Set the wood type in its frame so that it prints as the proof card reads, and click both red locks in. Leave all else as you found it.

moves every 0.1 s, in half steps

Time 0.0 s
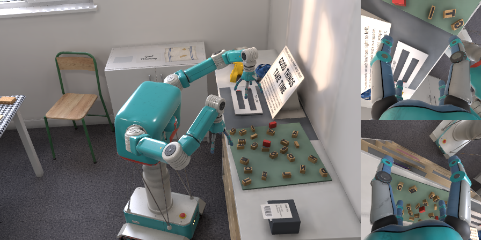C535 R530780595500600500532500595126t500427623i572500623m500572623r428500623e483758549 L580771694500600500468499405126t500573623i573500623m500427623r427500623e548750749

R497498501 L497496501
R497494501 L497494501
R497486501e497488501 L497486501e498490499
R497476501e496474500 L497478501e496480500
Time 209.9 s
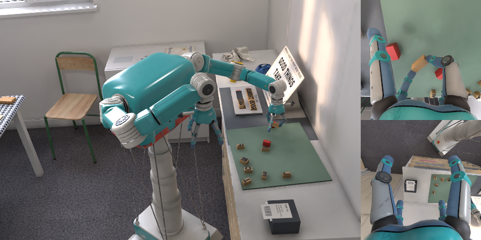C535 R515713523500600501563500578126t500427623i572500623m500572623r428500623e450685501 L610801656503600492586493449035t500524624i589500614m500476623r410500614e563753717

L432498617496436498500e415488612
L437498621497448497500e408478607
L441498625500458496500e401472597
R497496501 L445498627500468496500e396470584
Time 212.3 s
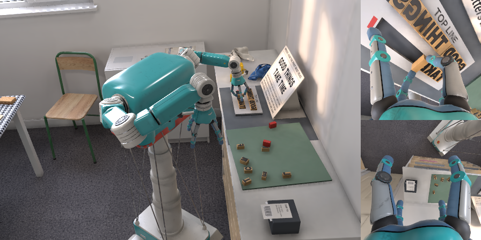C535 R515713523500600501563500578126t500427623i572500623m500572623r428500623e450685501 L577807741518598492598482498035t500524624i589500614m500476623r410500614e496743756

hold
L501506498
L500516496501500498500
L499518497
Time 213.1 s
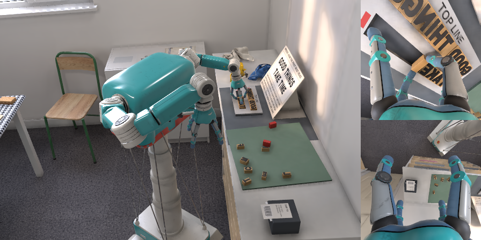C535 R515713523500600501563500578126t500427623i572500623m500572623r428500623e450685501 L577812740518598492598482498035t500524624i589500614m500476623r410500614e496745755

L494500500500500506500
L501500498500500515500
L504504500501500524500
L507506499499500523500t500496498i503500497m500503500
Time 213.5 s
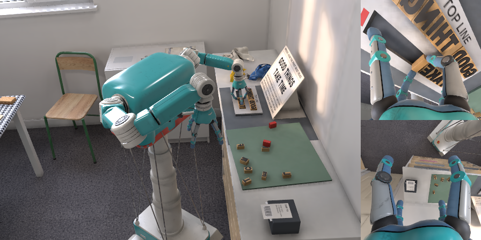C535 R515713523500600501563500578126t500427623i572500623m500572623r428500623e450685501 L577813740505600492600494498035t500524624i589500614m500476623r410500614e502744755

L508504497499500517500
L503500493
L500498489
hold
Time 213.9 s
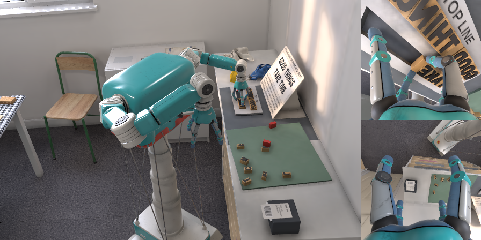C535 R515713523500600501563500578126t500427623i572500623m500572623r428500623e450685501 L578814739500600492600500498035t500523623i589500615m500475624r410500614e507744755

hold
L501498498
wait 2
L500496500t500498500i503500497m500504499r498500498
Lt500499500i501500499m500501500r499500499
L500494500t500501500i501500500m500499500r499500500
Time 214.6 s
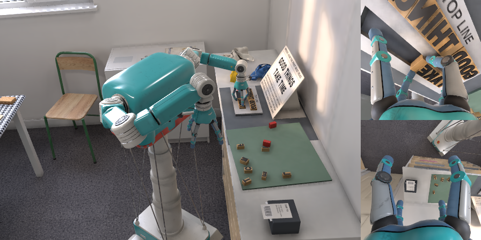C535 R515713523500600501563500578126t500427623i572500623m500572623r428500623e450685501 L578814738500600492600500498035t500523623i587500616m500474624r412500615e507744755

L500490500t500502500m500498500
L500478500t500504500m500497500
L499466497t500505500m500496500
L501456487500506500500t500506500i504500497m500495499r496500497
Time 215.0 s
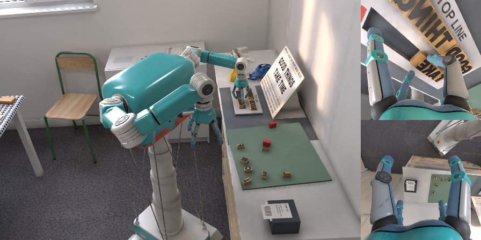C535 R515713523500600501563500578126t500427623i572500623m500572623r428500623e450685501 L578809738500600492600500498043t500528623i589500615m500471624r410500614e507742756

L505452472500514500500i506500496m500497499r495500496
L512458440500526500500i506500495r495500496
L515472411502538501500
L515486387500548500500i503500497r498500498
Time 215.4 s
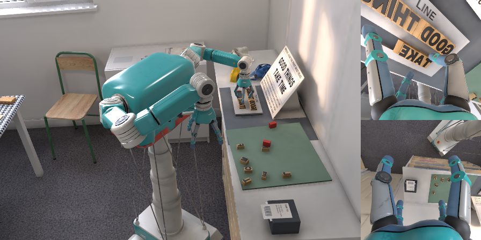C535 R515713523500600501563500578126t500427623i572500623m500572623r428500623e450685501 L580802722499600493597500475049t500531623i593500611m500469623r405500610e513739756

L514494374500554500500i503500497
L510496368500556500500i503500497e586512471
L506496366500556500500i502500498r498500498e590516461
L503496367500558500500e594518450
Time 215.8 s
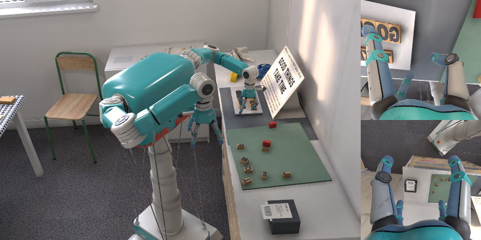C535 R515713523500600501563500578126t500427623i572500623m500572623r428500623e450685501 L582802693496600495577500436049t500531623i593500611m500469623r406500610e532741750

L500496366498558499500r497500497e594524440
L493496365497558501500i502500498e588534428
L491496366500558500500e584544413
L489496365498558499500i502500498e576548401
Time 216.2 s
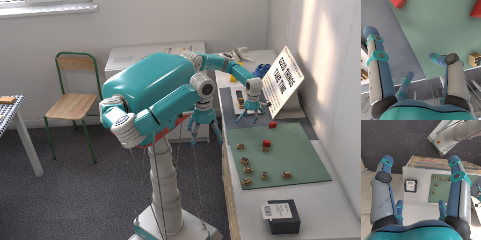C535 R515713523500600501563500578126t500427623i572500623m500572623r428500623e450685501 L581802664494600498542501409049t500531623i592500612m500469623r406500610e552748734

L484496366498558499500i502500498e566548393
L482496367498558499500i502500498e559542384
L479496368498556499500e553530377
L477496369498556499500e553506377
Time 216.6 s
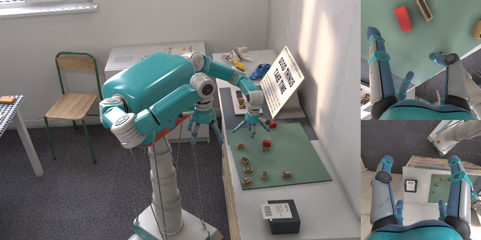C535 R515713523500600501563500578126t500427623i572500623m500572623r428500623e450685501 L576802635494600500499500400049t500531623i590500614m500469623r406500610e565757709

L474496370500558500500
L474494370500558500500
L472494369498558499500
L471496371498556499500
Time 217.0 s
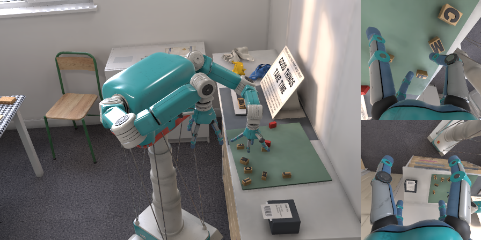C535 R515713523500600501563500578126t500427623i572500623m500572623r428500623e450685501 L571802606495600503456501410049t500531623i590500614m500469623r406500610e572757680

L469496372498556499500
L469496372498558499500e485482370
L470498375498556499500e472478374
L471504386498552499500e465476386
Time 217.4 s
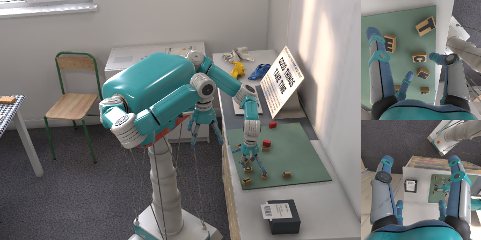C535 R515713523500600501563500578126t500427623i572500623m500572623r428500623e450685501 L565802578496600505423500436049t500531623i590500614m500469623r406500610e569753651

L475512403498544499500e460478403
L483518432498532499500
L488518460498518499500
L494510482498508499500
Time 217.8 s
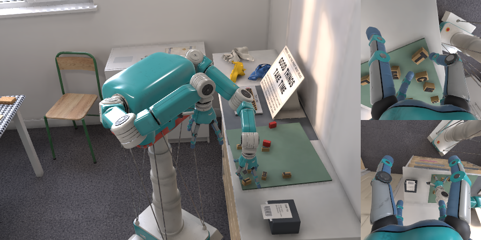C535 R515713523500600501563500578126t500427623i572500623m500572623r428500623e450685501 L562806564497600505411500454049t500531623i590500614m500469623r406500610e562749634

hold
hold
hold
hold
